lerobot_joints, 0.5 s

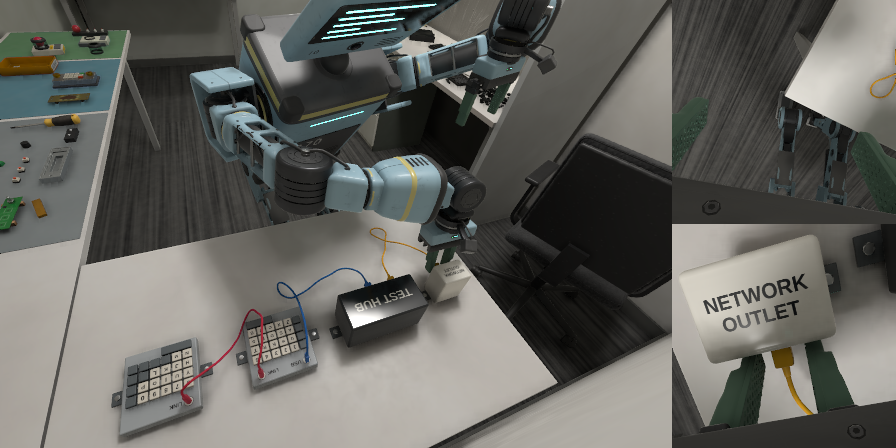R joints 131 4 -100 73 -90 82 -95, 590 16 53, 16 -4 -99, -28 -96 -1, 32. L joints 157 45 -83 104 122 -111 67, 429 216 311, 0 0 -100, 0 -100 0, 110. Torso joints 297. Base. Camera 776 -466 628, -53 44 -73, 58 81 8
{"right_j1.pos": 131.3, "right_j2.pos": 4.4, "right_j3.pos": -99.9, "right_j4.pos": 73.5, "right_j5.pos": -89.9, "right_j6.pos": 82.0, "right_j7.pos": -94.6, "right_grip.pos": 29, "left_j1.pos": 156.6, "left_j2.pos": 44.7, "left_j3.pos": -83.3, "left_j4.pos": 104.5, "left_j5.pos": 121.6, "left_j6.pos": -111.2, "left_j7.pos": 67.4, "left_grip.pos": 100, "t1.pos": 297.3, "forward.pos": 0.0, "left.pos": 0.0, "turn_left.pos": 0.0}

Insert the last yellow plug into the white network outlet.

{"right_j1.pos": 133.3, "right_j2.pos": 4.9, "right_j3.pos": -98.7, "right_j4.pos": 76.2, "right_j5.pos": -88.7, "right_j6.pos": 83.8, "right_j7.pos": -92.6, "right_grip.pos": 29, "left_j1.pos": 156.6, "left_j2.pos": 44.7, "left_j3.pos": -83.3, "left_j4.pos": 104.5, "left_j5.pos": 121.7, "left_j6.pos": -111.2, "left_j7.pos": 67.4, "left_grip.pos": 100, "t1.pos": 297.3, "forward.pos": 0.2, "left.pos": 0.0, "turn_left.pos": 0.0}
